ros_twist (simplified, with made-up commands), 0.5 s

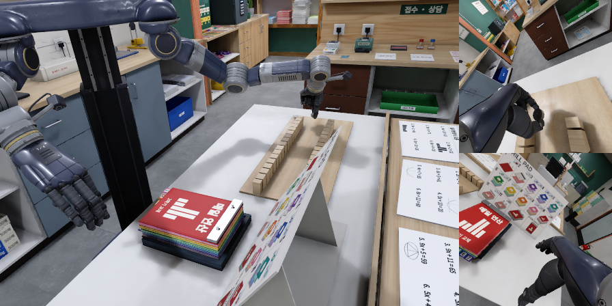R 605 -78 201, 1 0 -100, 73 69 0, 96, tips 15 -12 123, 21 106 124, 4 106 125, -13 107 122, -28 104 102. L 155 751 61, 0 0 -100, 92 -39 0, 10, tips 15 -29 124, 16 -63 126, 6 -44 65, -9 -41 58, -21 -40 53. Base. Camera 1156 34 562, -83 29 -48, 36 93 -6

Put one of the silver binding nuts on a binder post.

right_twist: {linear: {x: 0.000, y: 0.000, z: 0.000}, angular: {x: 0.00, y: 0.00, z: 0.00}}
right_gripper: {position: 0.096}
right_thumb: {thumb_x: 0.000, thumb_y: 0.000, thumb_z: 0.000}
right_index: {index_x: 0.000, index_y: 0.000, index_z: 0.000}
right_middle: {middle_x: 0.000, middle_y: 0.000, middle_z: 0.000}
right_ring: {ring_x: 0.000, ring_y: 0.000, ring_z: 0.000}
right_little: {little_x: 0.000, little_y: 0.000, little_z: 0.000}
left_twist: {linear: {x: 0.078, y: -0.045, z: 0.114}, angular: {x: 0.00, y: -0.02, z: -0.80}}
left_gripper: {position: 0.000}
left_thumb: {thumb_x: 0.000, thumb_y: 0.000, thumb_z: 0.000}
left_index: {index_x: 0.000, index_y: 0.000, index_z: 0.000}
left_middle: {middle_x: 0.000, middle_y: -0.002, middle_z: -0.003}
left_ring: {ring_x: -0.002, ring_y: -0.002, ring_z: -0.003}
left_little: {little_x: -0.001, little_y: -0.002, little_z: -0.003}
cmd_vel: {linear: {x: 0.000, y: 0.000}, angular: {z: 0.000}}
